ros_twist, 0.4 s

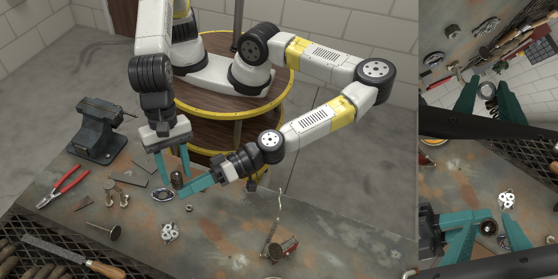R 674 132 1069, 22 25 -94, 74 -67 0, 45. L 672 144 998, 70 -67 -24, 60 37 71, 30. Camera 1056 382 1722, -60 -26 -76, -40 92 0

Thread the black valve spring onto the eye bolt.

right_twist: {linear: {x: -0.001, y: 0.001, z: 0.012}, angular: {x: 0.00, y: 0.00, z: 0.00}}
right_gripper: {position: 0.045}
left_twist: {linear: {x: 0.000, y: 0.000, z: 0.000}, angular: {x: 0.00, y: 0.00, z: 0.00}}
left_gripper: {position: 0.000}
